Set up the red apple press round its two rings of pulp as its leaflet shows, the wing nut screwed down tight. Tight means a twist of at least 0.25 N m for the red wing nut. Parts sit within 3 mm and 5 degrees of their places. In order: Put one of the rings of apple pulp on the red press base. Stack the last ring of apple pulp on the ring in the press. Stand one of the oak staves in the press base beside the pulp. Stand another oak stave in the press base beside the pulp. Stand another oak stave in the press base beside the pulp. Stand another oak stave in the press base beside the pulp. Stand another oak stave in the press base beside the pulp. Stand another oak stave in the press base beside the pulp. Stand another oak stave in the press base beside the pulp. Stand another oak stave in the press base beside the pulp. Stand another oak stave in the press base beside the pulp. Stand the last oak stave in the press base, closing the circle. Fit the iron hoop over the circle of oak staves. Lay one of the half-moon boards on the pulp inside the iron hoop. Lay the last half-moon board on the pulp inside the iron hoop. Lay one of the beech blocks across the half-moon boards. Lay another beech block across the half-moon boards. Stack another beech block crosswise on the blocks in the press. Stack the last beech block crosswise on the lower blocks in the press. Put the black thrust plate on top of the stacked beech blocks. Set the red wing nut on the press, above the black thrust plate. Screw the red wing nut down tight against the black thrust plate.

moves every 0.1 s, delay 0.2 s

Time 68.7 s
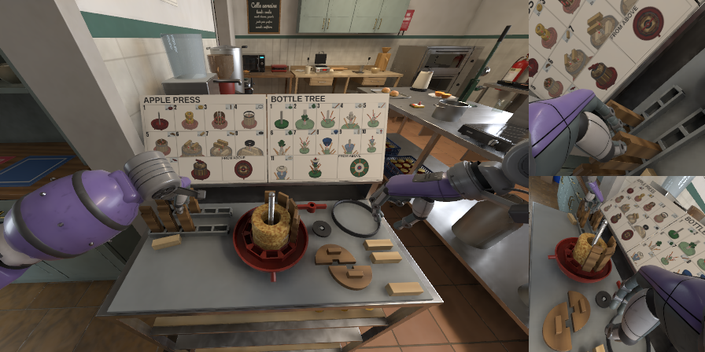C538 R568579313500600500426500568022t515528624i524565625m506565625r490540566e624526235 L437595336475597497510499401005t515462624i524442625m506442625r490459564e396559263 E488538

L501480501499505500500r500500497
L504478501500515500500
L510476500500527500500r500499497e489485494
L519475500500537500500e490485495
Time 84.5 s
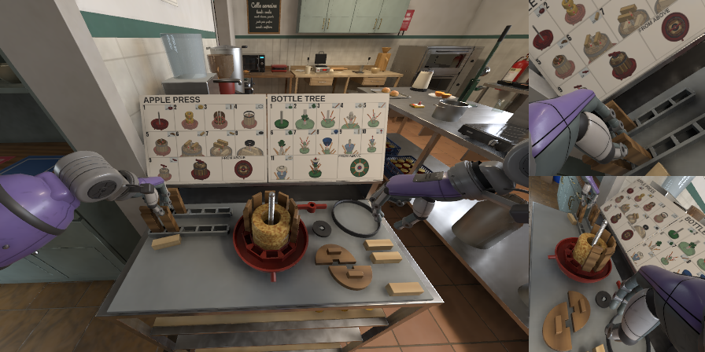C538 R568579313500600500426500568022t515528624i524565625m506565625r490540566e624526234 L424596336501600499507499400008t515467625i524445626m506443626r490460566e384553248 E488538

L501480500i498509496r500500497
L502478499500501500500
L505479499500503500500t502482493r500500497
L517480497500509500500
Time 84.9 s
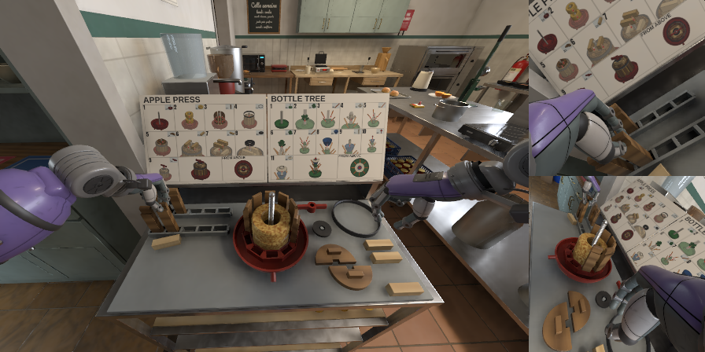C538 R568579313500600500426500568022t515528624i524565625m506565625r490540566e624526234 L424591335501600499507499400005t515463624i524444625m506443625r490460562e384552249 E488538

L531479493500516500500r500499497
L545481490500522500500
L554484488500527500500
L558488486500530500500r500499498e512497520
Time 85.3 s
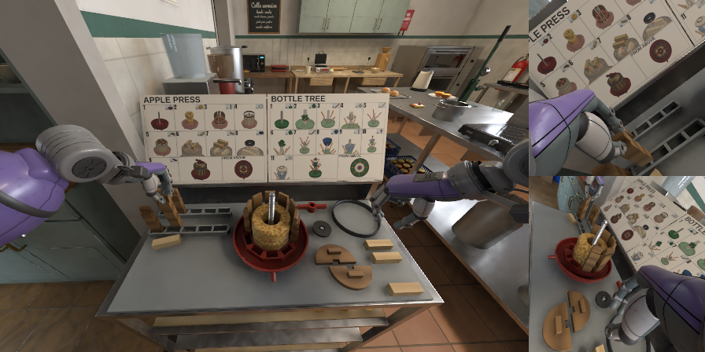C538 R568579313500600500426500568022t515528624i524565625m506565625r490540566e624526234 L432582334501600499494499400005t515463624i523444625m506443625r490460559e385549251 E488538

L558492485500531500500e514498521
L559497485500533499500e518502524
L557502486500533499500r500499499e522505525
L556507488500535499500
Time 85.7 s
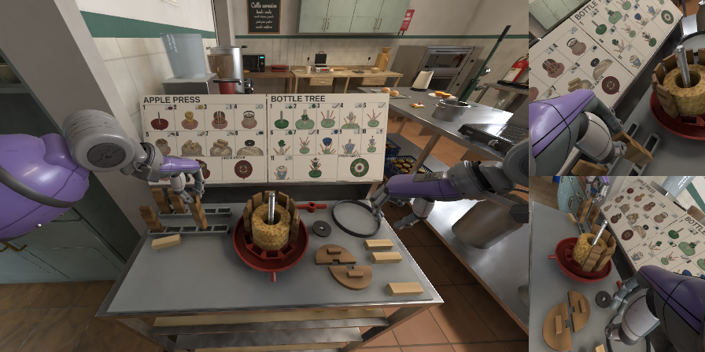C538 R568579313500600500426500568022t515528624i524565625m506565625r490540566e624526235 L456577328500600499452499412005t515463624i523444625m506443625r490458556e390548260 E488538

L552509490500535499500
L539511493500526499500
L524508497500515499500
L512504499500507500500
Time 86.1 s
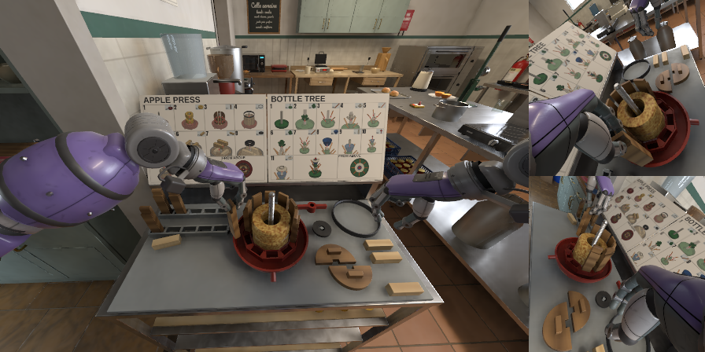C538 R568579313500600500426500568022t515528624i524565625m506565625r490540566e624526235 L481579323500600499415499448005t515463624i523444625m506443625r490457556e401551271 E488538

hold
L500500500
hold
hold
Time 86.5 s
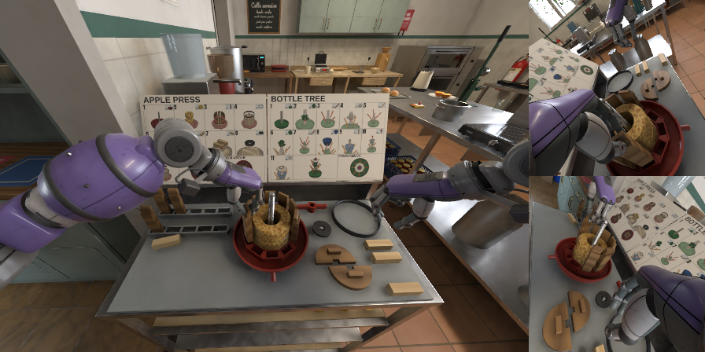C538 R568579313500600500426500568022t515528624i524565625m506565625r490540566e624526235 L487581322500600499408500461005t515463624i523444625m506443625r490457556e406553275 E488538

hold
L500501500500503500500
L501502500501505501500
L501503500
L500503500
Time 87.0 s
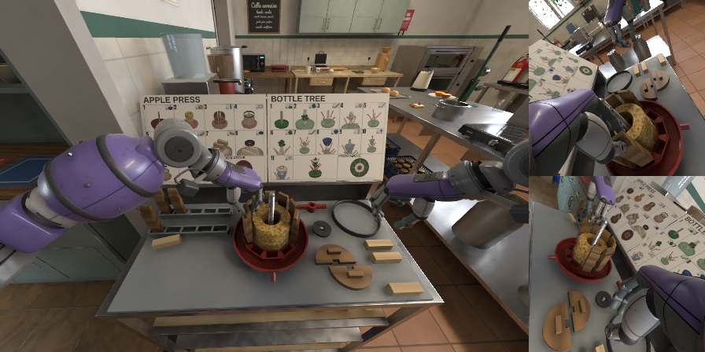C538 R568579313500600500426500568022t515528624i524565625m506565625r490540566e624526235 L487582322500600500407500463005t515463624i523444625m506443625r490457556e406553275 E488538

L500504500
L500505500
L500506500t501482493i499509497
L500506500
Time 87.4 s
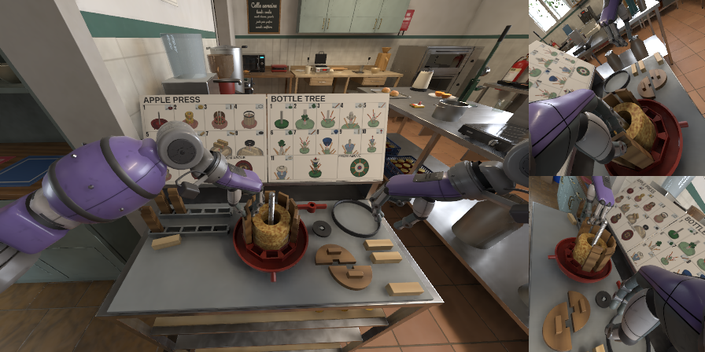C538 R568579313500600500426500568022t515528624i524565625m506565625r490540566e624526234 L487583322499600500407499464005t515463624i523444625m506443625r490457556e406553275 E488538

L500506500
L500505500
L499506500
L499506500
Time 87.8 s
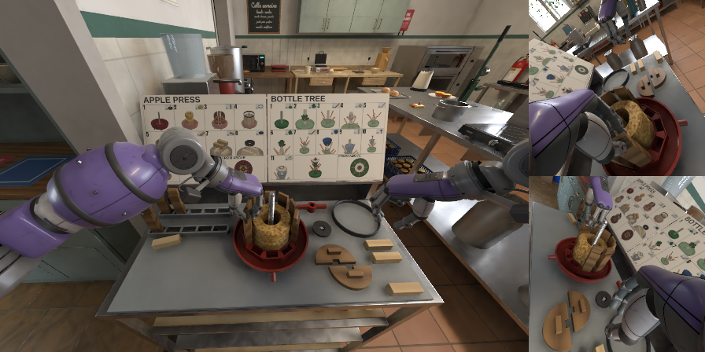C538 R568579313500600500426500568022t515528624i524565625m506565625r490540566e624526234 L488586322499600500407499464005t515463624i524444625m506443625r490457556e406555274 E488538

L500506500
L500505500
L500500500
hold
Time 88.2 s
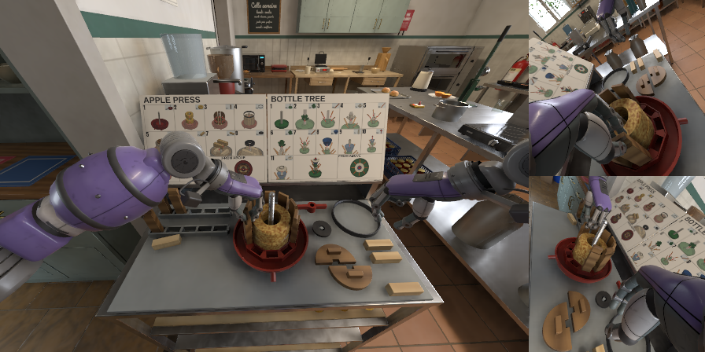C538 R568579313500600500426500568022t515528624i524565625m506565625r490540566e624526235 L487588322499600501407500464005t515463624i524444625m506443625r490457556e406556274 E488538

hold
hold
L500500499
hold
Lt501487496i498506498m500506498
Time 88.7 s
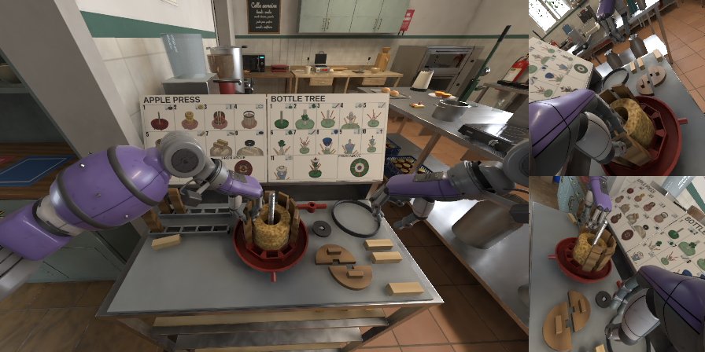C538 R568579313500600500426500568022t515528624i524565625m506565625r490540566e624526235 L487587322499600500407499464005t515463624i524444625m506443625r490457556e406556274 E488538

Lt500496499i499502499m500502499
L501499500t500501500i500499500m500499500
Lt500501500i501499500m500499500
Lt500502500i501498500m500498500
Lt500502500i500497500m500498500
L500498500t500506500i500493500m500494500r500501502
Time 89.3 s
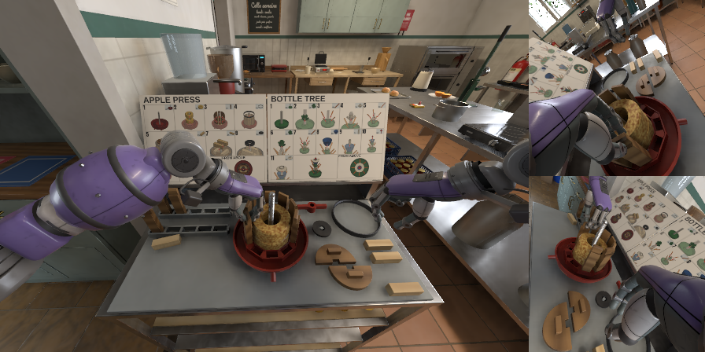C538 R568579313500600500426500568022t515528624i524565625m506565625r490540566e624526234 L488587322499600500407499464008t515466624i524443625m506442625r490457556e406556274 E488538

L500490500t500505500i499494500r500501505
L498484501m500495500r500502508
L493484504500497500500i499498500r500502506
L485488508500492500500r500501505
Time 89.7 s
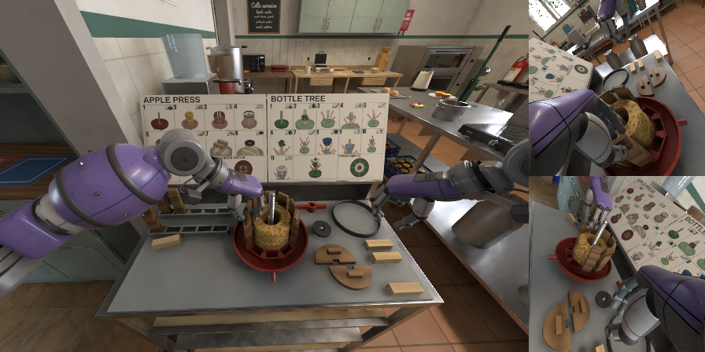C538 R568579313500600500426500568022t515528624i524565625m506565625r490540566e624526234 L488586322499600500407499464018t514470624i524437625m506437625r490458558e406555274 E488538

L470490515500483500500r500500503
L457493521500474500500
L447497524500465500500t501500500
L443501525500460500500
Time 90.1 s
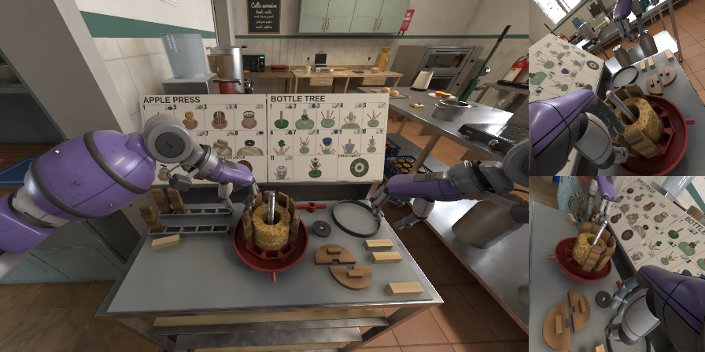C538 R568579313500600500426500568022t515528624i524565625m506565625r490540566e624526234 L480580326499600500412499452022t514471624i523435625m506435625r490460565e403552272 E488538

L444505526500460500500
L446507526501463500500
L447510527501466500500e492498491
L448512528500470500500
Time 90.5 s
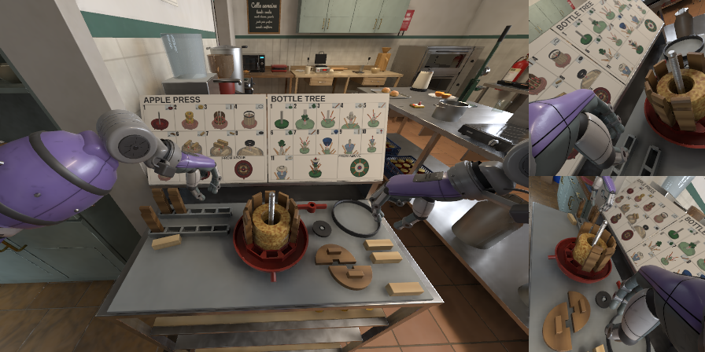C538 R568579313500600500426500568022t515528624i524565625m506565625r490540566e624526235 L460579335500600499445499417022t515471624i523435625m506435625r490460566e394550264 E488538

L450515529500475501500
L455518527501479501500
L469518519501487501500
L481519512501492501500
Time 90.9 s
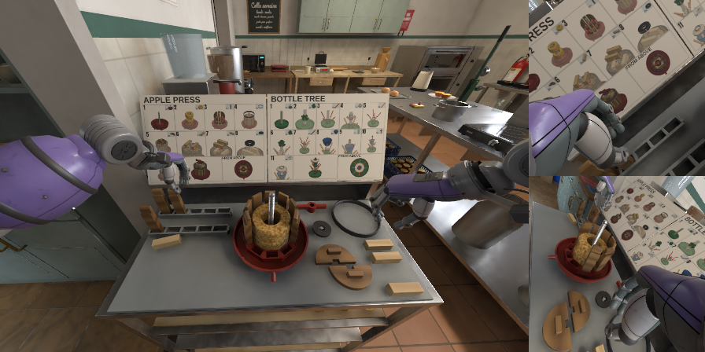C538 R568579313500600500426500568022t515528624i524565625m506565625r490540566e624526235 L434585348500600499495499400022t515471624i523435625m506435625r490460566e392550262 E488538

L492519506
L498517502
L501510500500500500500
L501505500
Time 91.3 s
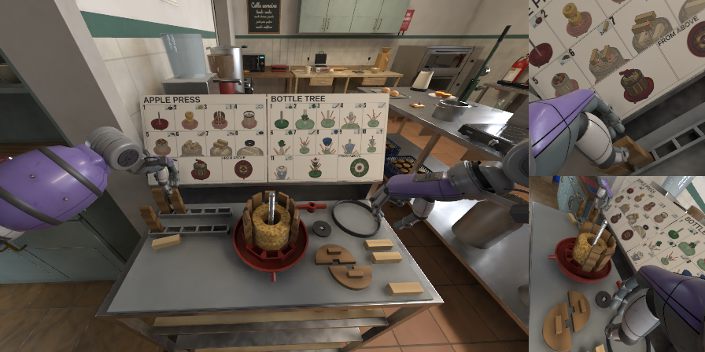C538 R568579313500600500426500568022t515528624i524565625m506565625r490540566e624526235 L424593354500600500509500400022t515471624i523435625m506435625r490460566e393553262 E488538

hold
hold
hold
L499500499499501500500t500496500i500504500m500505500
